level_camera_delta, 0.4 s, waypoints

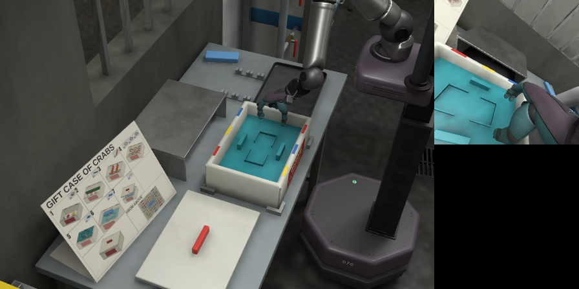R 194 1266 1477, -3 100 -4, -85 0 53, 68, tips 15 5 125, 24 88 125, 7 88 125, -10 39 64, -22 39 58. Base. Camera 1429, 0 69 73, 100 0 0

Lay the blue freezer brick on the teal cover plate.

R456499660502532500501t500500500i500499501m500499501r500501501l501500501 B500500500
